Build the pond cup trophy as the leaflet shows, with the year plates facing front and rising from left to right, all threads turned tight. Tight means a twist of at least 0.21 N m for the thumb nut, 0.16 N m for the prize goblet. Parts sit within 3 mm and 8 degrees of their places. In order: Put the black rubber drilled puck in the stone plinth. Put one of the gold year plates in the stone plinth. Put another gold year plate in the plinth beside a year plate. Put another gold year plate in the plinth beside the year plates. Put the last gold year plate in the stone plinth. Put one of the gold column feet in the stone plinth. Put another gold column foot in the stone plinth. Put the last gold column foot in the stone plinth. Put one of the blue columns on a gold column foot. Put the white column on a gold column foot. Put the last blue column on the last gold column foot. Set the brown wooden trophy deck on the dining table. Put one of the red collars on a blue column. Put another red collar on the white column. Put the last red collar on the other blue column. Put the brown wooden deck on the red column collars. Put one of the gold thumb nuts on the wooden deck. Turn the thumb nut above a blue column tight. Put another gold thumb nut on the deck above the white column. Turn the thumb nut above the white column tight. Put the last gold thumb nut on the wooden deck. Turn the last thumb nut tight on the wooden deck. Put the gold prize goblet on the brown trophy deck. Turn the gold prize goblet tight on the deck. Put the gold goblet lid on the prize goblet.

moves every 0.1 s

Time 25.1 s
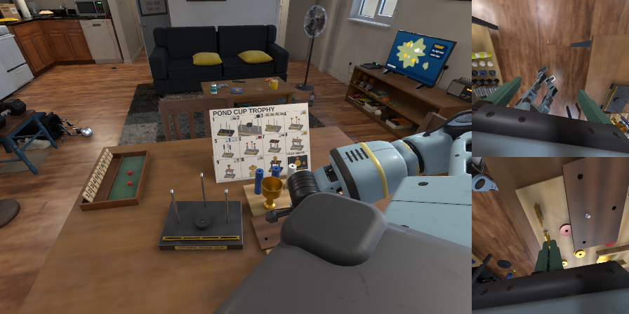C536 R548643341523597504481501598002e606551332 L413555225499600500508500600110e386523156 E454537

R437499495501503498500
R437499495500503498500e446527531
R437499495500503499500e441522527
R437498496501503499500e439519522
R437498495500503498500e437518516
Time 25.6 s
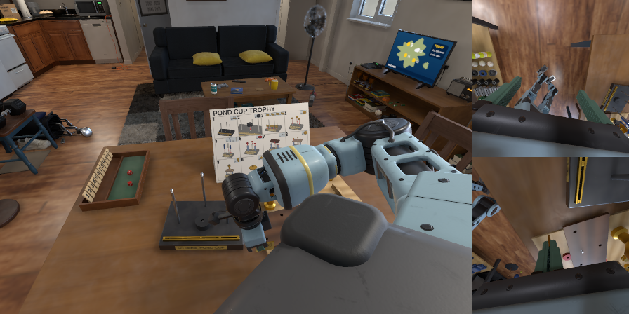C536 R514642339526596503487500599002e576565347 L413555224499600500508500600110e386523156 E454537

R437498495500503498500e436516510
R437499495501502499500e436514505
R437499496501502499500e437511500
R438500500500503498500e437509495
R439502506500503498500e439506490
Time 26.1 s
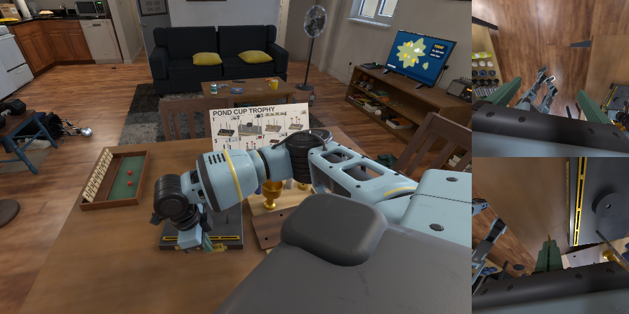C536 R480642338531595502492501600002e541572350 L413555224499600500508500600110e386523156 E454537

R443507514500503499500e443506487
R447508522501503499500e448504484
R457510526501502499500e454503482
R464510527501502500500e459502480
R470510527501502500500e462501479
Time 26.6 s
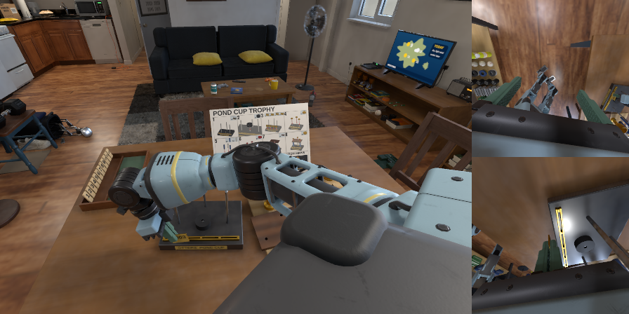C536 R455646349533594500498501600002e513574341 L413555225499600500508500600110e386523156 E454537

R477509522
R484506516501500500500
R492503510
hold
hold
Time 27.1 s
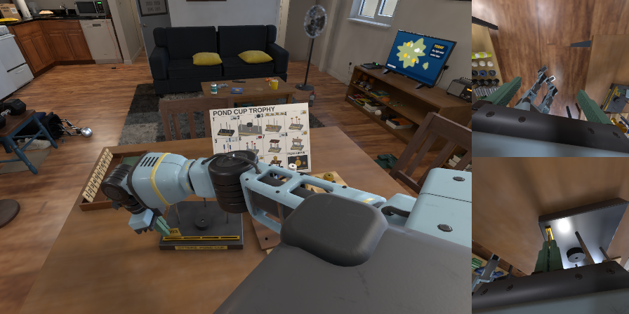C536 R450649355534594500498500600002e502574333 L413555224499600500508500600110e386523156 E454537

hold
hold
hold
R500503501
R500507501500501499500
R500507500
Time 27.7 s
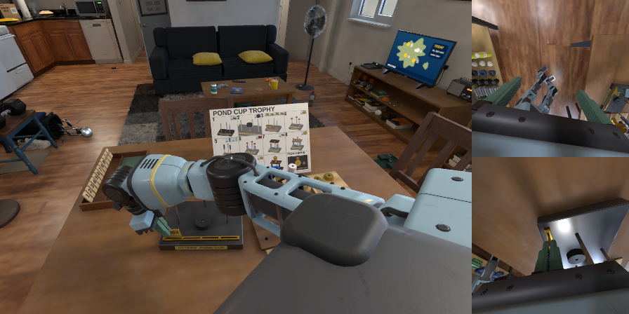C536 R450651355534594500499500600002e501575332 L413555224499600500508500600110e386523156 E454537

R500505500500500500500
R500502500
R500501499
R500500498
R500500497
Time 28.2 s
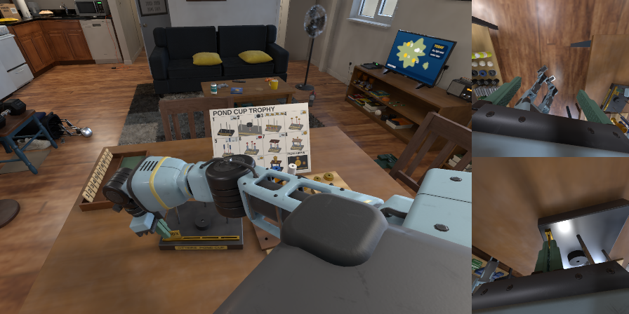C536 R450652355534594501499500600002e501576332 L413555224499600500508500600110e386523156 E454537

hold
R500500497
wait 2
R499500497
R498500499
R496501500
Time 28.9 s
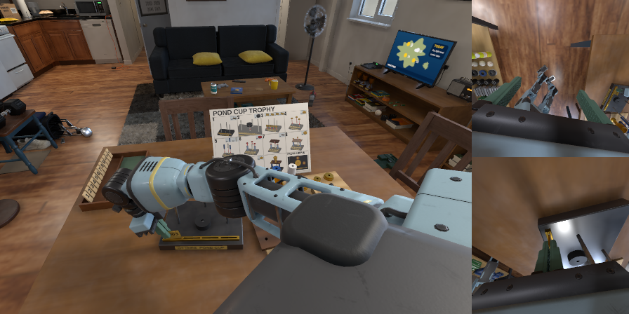C536 R449652355534594501499500600002e500576331 L413555224499600500508500600110e386523156 E454537

R495501500
R497500500
R497501501500500504500
R498502501500500508500
R499503500500500511500
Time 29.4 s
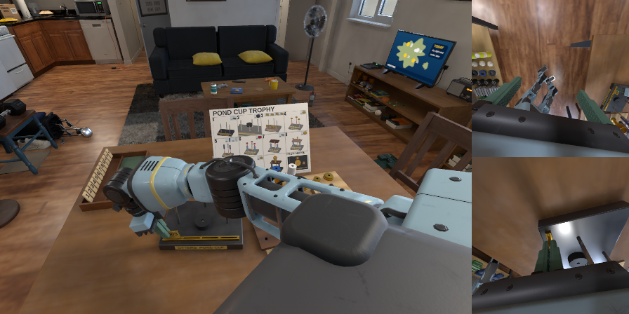C536 R449652355530595500499500600002e502576333 L413555224499600500508500600110e386523156 E454537

R499503500500500511500
R499503500
R499503500500500503500
R499502499
hold
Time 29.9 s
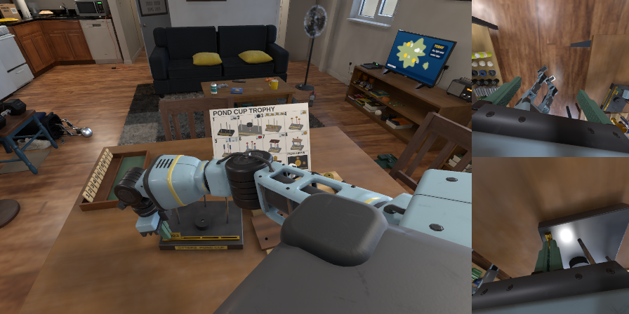C536 R449653355521598500499500600002e510577337 L413555224499600500508500600110e386523156 E454537

R499501500
hold
R499501500500500500514
hold
hold
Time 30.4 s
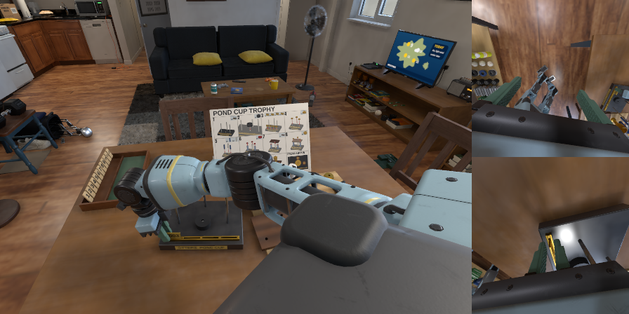C536 R449654355521598500499500600016e509577337 L413555224499600500508500600110e386523156 E454537

hold
R500499500
R500491500
R501481499
R509475489500499501500
R518475476499498501507e530488519
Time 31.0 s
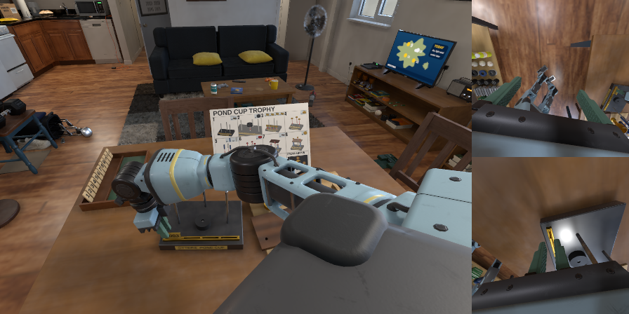C536 R450647353520598500498500600016e514575340 L413555224499600500508500600110e386523156 E454537

R528483466499498501500
R535492460500497502500
R544500461500497502500
R552502468499497502500
R558504477499496502500e554498509
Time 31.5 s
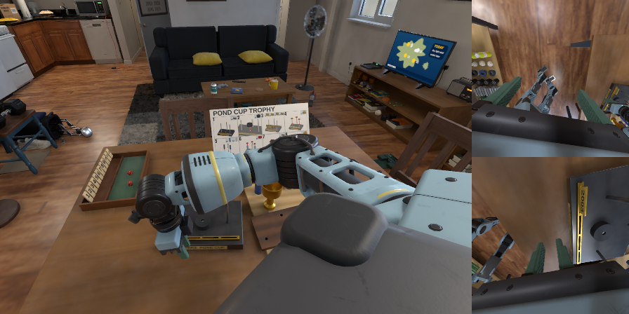C536 R468642336516599502494499600023e537574348 L413555224499600500508500600110e386523156 E454537

R561505486499496502500e557494507
R562505491499497502500e560492502
R562506493499497502500
R562504494499497502500
R563506494499497501500
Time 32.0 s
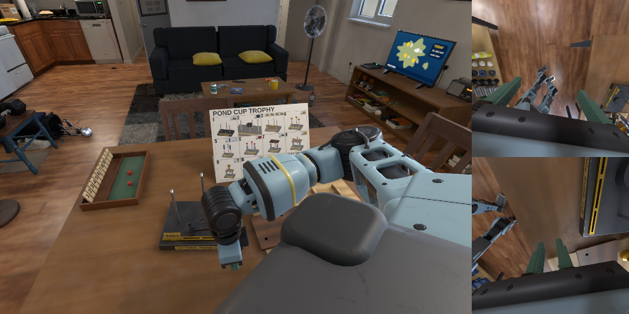C536 R503645329511599502487500599023e569569349 L413555225499600500508500600110e386523156 E454537

R562505495499497501500
R562504495499496502500
R559504494499496502500
R555504495499497502500
R544503496
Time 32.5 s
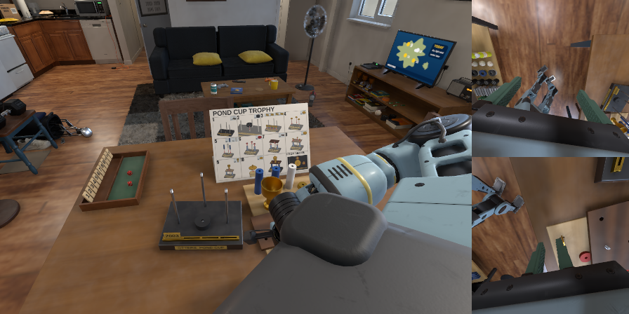C536 R535647326507600501480501598023e599557337 L413555225499600500508500600110e386523156 E454537

R531502497500499501500
R516501498
R506501500
hold
hold
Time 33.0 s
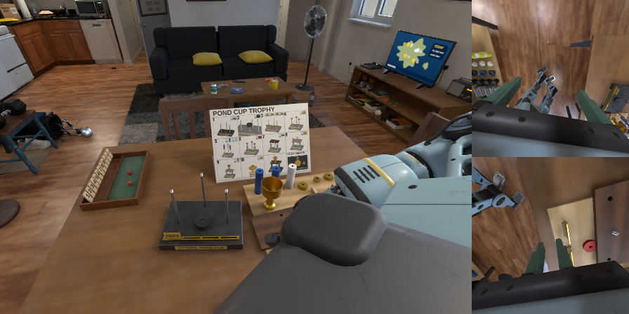C536 R544648325506600501479500598023e606552332 L413555225499600500508500600110e386523156 E454537

R498502508
R497504516500499500500
R496507521
R496510523
R497515517
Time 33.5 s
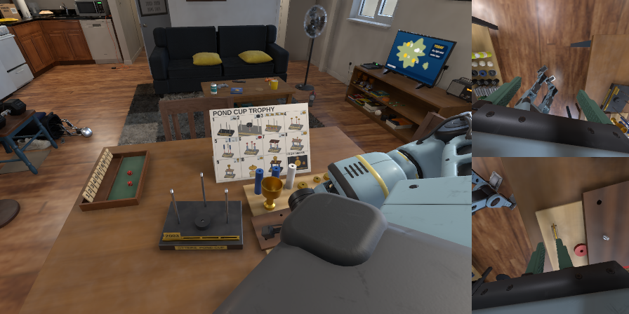C536 R543651334506600501478501598023e604553333 L413555225499600500508500600110e386523156 E454537

R498519507
R500519501
R500515500
R500509500
hold
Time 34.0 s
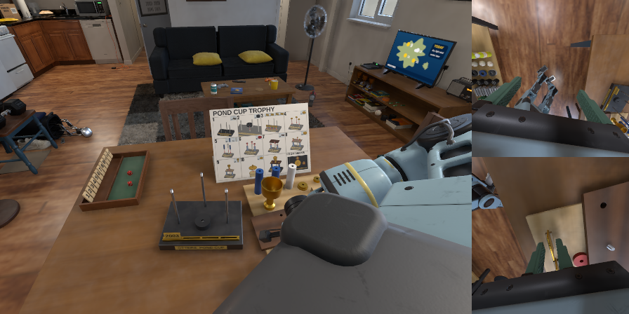C536 R542659335506600501478500598023e601557336 L413555225499600500508500600110e386523156 E454537

hold
R500500500500500500477
hold
hold
hold
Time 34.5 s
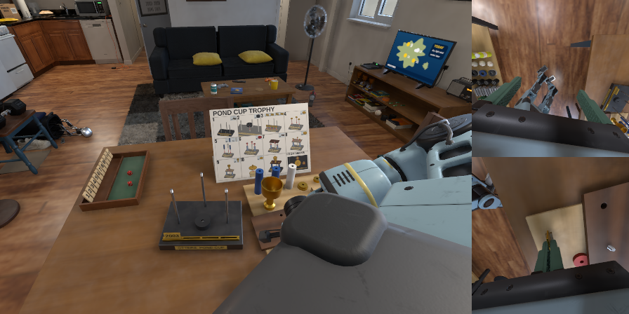C536 R542659336506600501478500598002e601558336 L413555225499600500508500600110e386523156 E454537

hold
hold
R500490500
R497480501
R483474504499501501500
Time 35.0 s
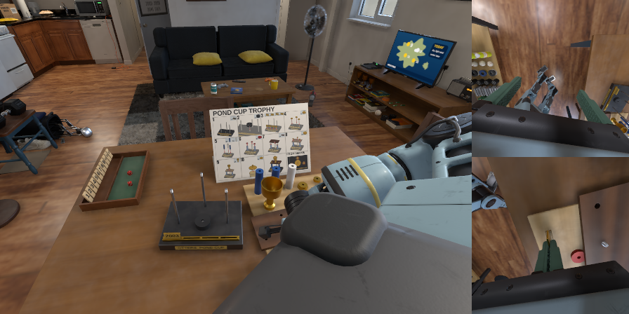C536 R541654336506600501479500598002e602556335 L413555225499600500508500600110e386523156 E454537

R465474509499503501500
R451478513499504502500
R444484515499504503500e465514521
R441488515500504503500e459513522
R441489515500505503500
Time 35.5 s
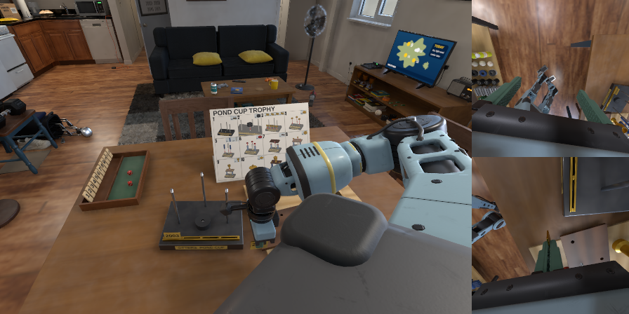C536 R517644342502600499485501599002e588561343 L413555224499600500508500600110e386523156 E454537

R440493515500505504500
R440498515500505504500
R440503516500505503500
R442507515500504503500e449512507
R445510514500504503500
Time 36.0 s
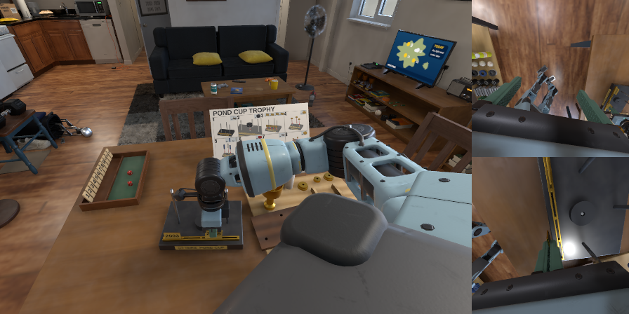C536 R482645351496600498494502600002e561569350 L413555224499600500508500600110e386523156 E454537

R450510513501504503500
R463509510501503503500
R476506507501502502500
R489503503
R497501501500500501500
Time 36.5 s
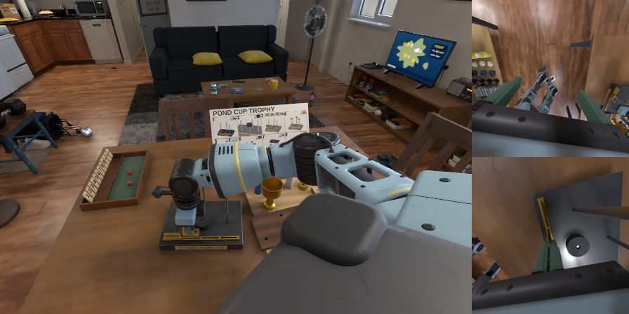C536 R467648355493600499499501600002e545573350 L413555225499600500508500600110e386523156 E454537

hold
hold
R500504500
R499508501
R499508501
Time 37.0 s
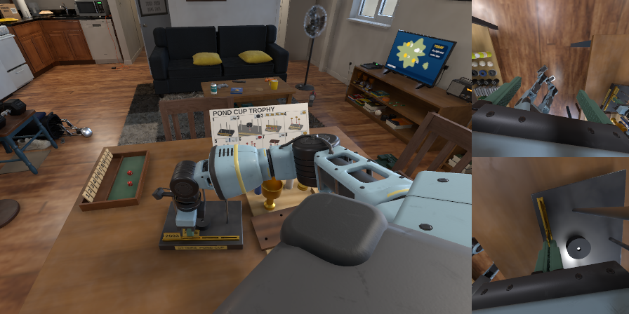C536 R467650355493600499499501600002e545574349 L413555225499600500508500600110e386523156 E454537

R500505500
hold
R500504499500500500500
R500504498
R500503497
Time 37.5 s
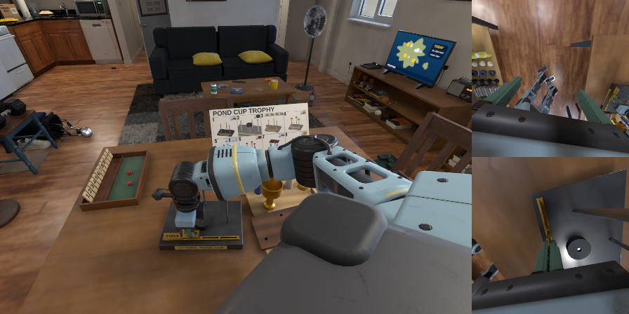C536 R466650355493600500499500600002e544575349 L413556225499600500508500600110e386523156 E454537

hold
R500502497
hold
L500500499
hold
hold
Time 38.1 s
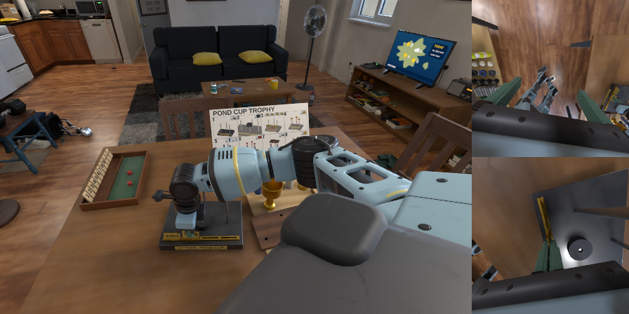C536 R466651355493600500499500600002e545575349 L413555224499600500508500600110e386523156 E454537

R501500498
R502500499
R504501500
R505501501
R504500501
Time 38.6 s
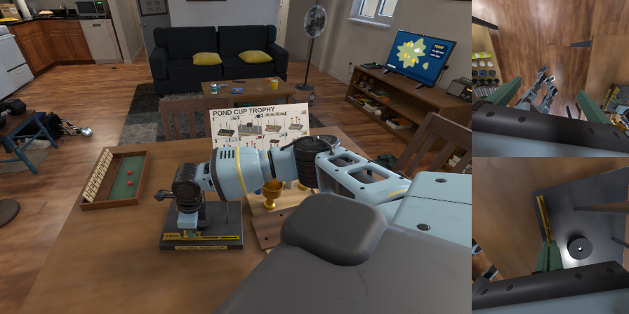C536 R467651355492600499499501600002e546575349 L413555224499600500508500600110e386523156 E454537

R503501501500500497500
R503502501500500493500
R502504501500500490500
R501504501500500490500
R501505500501500491500
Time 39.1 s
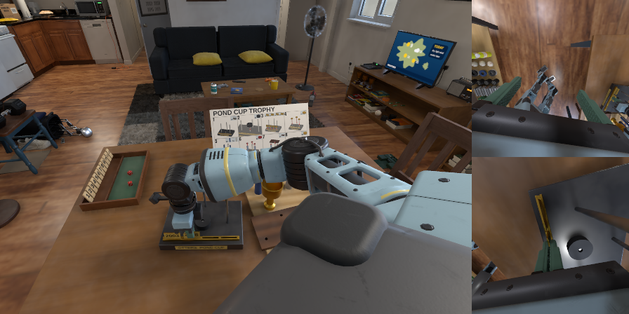C536 R467652355502600498499502600002e540575348 L413556224499600500508500600110e386523156 E454537

R501505500
R501504501
hold
hold
hold
R502501500500500499514
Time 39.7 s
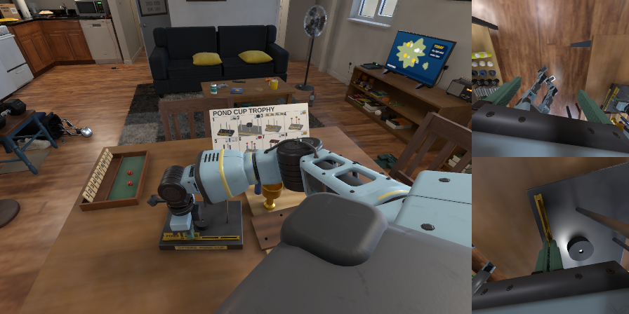C536 R467654355506600499499501600002e537576348 L413555224499600500508500600110e386523156 E454537

hold
R500500500500500500500
hold
R499495500
R500486500
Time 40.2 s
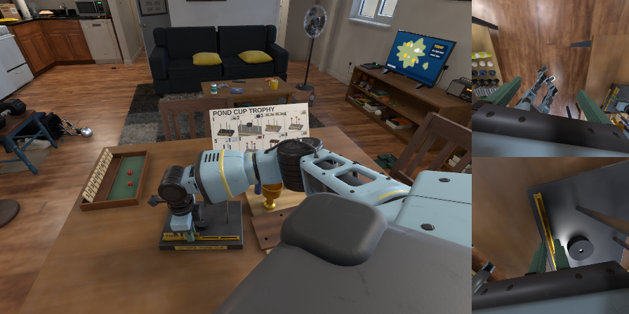C536 R467653355507600499499501600016e537576348 L413555224499600500508500600110e386523156 E454537

R508478499e511486507
R524475497500499500500
R541480496500498500507
R554490494499498500500
R561499492499497500500
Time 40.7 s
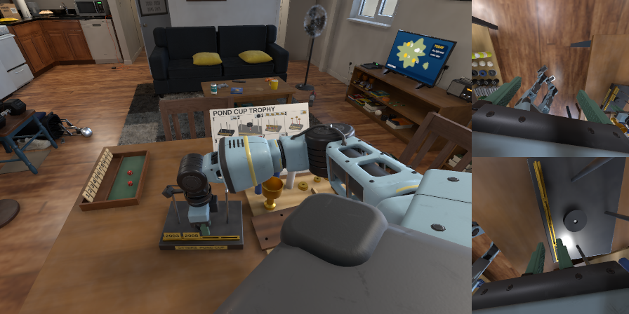C536 R483643353507600500497501600023e554569351 L413555224499600500508500600110e386523156 E454537

R562502492500497500500
R562503492500497499500
R562503492
R563503492499498500500
R563503491499497500500
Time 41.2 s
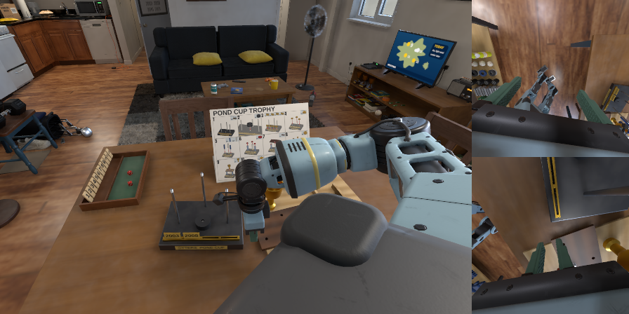C536 R517644349507600500492501600023e586562344 L413555224499600500508500600110e386523156 E454537

R562503492500497500500
R562502492500497500500
R562502492500497499500
R562503492500497499500
R562503492500498500500e534472465
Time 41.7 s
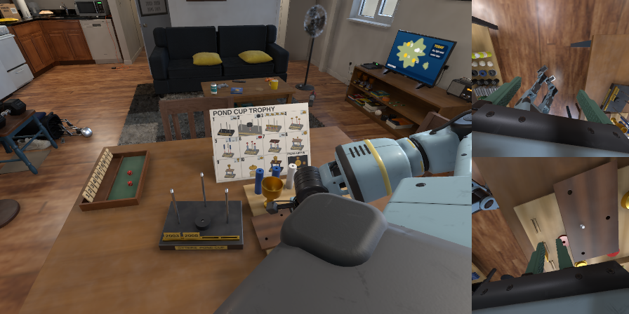C536 R550645344507600500486501599023e609548329 L413555224499600500508500600110e386523156 E454537

R562503492499498500500e530473464
R562502493499497500500e524475465
R563502493500497500500
R561502492500498500500
R558503492500498500500
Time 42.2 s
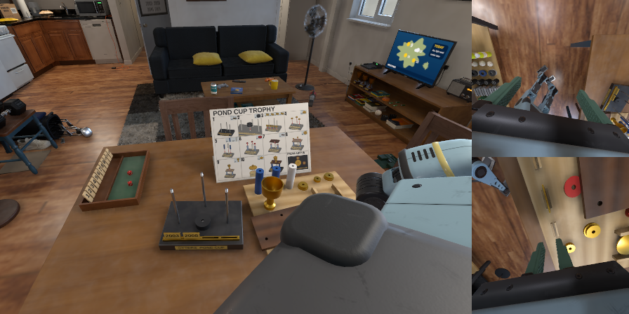C536 R584647340506600500482501598023e621533311 L413555224499600500508500600110e386523156 E454537

R549502494500498500500e507484480
R535501496
R520501498500499500500
R509501499
hold
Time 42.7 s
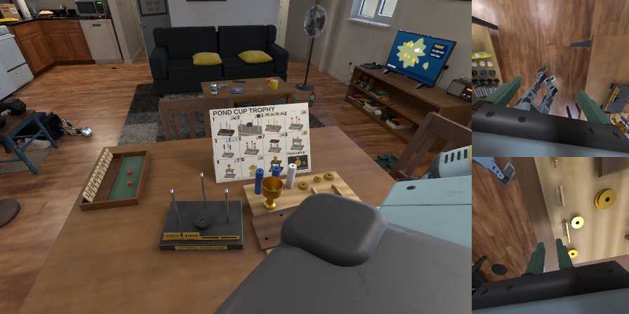C536 R600647338506600501479501598023e623528304 L413555224499600500508500600110e386523156 E454537

hold
R497502507
R495505515
R494508521500499500500
R493510523
